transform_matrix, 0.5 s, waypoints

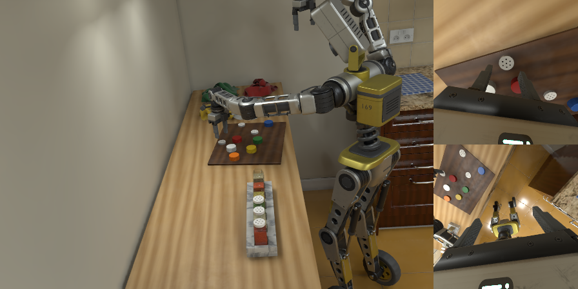R 391 -104 518, 0 0 -100, 0 -100 0, 110. L 584 329 69, -1 0 -100, 15 -99 0, 56. Base. Camera -936 1505 974, 72 -54 -45, -64 -75 -13
right matrix: 1.000 -0.002 0.001 0.391 -0.002 -1.000 0.001 -0.104 0.001 -0.001 -1.000 0.518; gripper: 0.110
left matrix: 0.989 0.151 -0.005 0.584 0.151 -0.989 0.000 0.329 -0.005 -0.001 -1.000 0.069; gripper: 0.056
base: 0.000 0.000 0.000

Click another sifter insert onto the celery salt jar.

right matrix: 1.000 -0.002 0.001 0.390 -0.002 -1.000 0.002 -0.104 0.001 -0.002 -1.000 0.518
left matrix: 0.989 0.149 0.002 0.589 0.149 -0.989 0.002 0.327 0.002 -0.001 -1.000 0.063
